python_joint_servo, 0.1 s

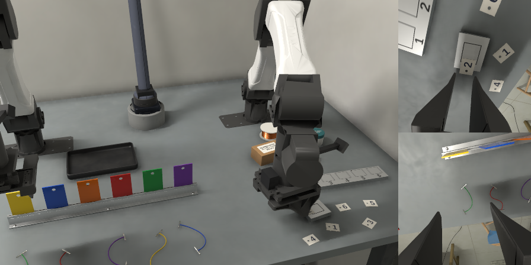R joints 0 21 78 78 89 -1, 397 -296 128, 6 1 -100, -2 100 1, 75. L joints 16 35 80 65 90 -67, 457 232 27, 0 1 -100, 99 13 0, 27. Camera 985 -131 582, -81 23 -53, 27 96 1
right.servo_j([0.008, 0.365, 1.355, 1.358, 1.561, -0.012])
right.gripper.move(0.075)
left.servo_j([0.274, 0.613, 1.397, 1.136, 1.579, -1.170])
left.gripper.move(0.027)

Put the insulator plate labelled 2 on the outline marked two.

left.servo_j([0.274, 0.613, 1.399, 1.132, 1.579, -1.167])
